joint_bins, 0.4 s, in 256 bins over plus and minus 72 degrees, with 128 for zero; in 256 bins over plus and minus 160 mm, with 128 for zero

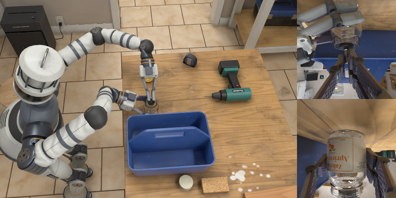R joints 138 -15 57 96 -123 -84 130, 510 60 50, 90 -17 -41, 19 98 0, 69. L joints 119 41 92 77 -40 -66 -58, 508 69 136, 3 -82 -57, 100 4 0, 6. Torso joints 394. Camera 446 -672 1229, 4 56 -83, 100 -7 0

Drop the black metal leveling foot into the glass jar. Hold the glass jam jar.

128 128 128 128 128 128 128 117 128 128 128 128 128 128 128 65 128
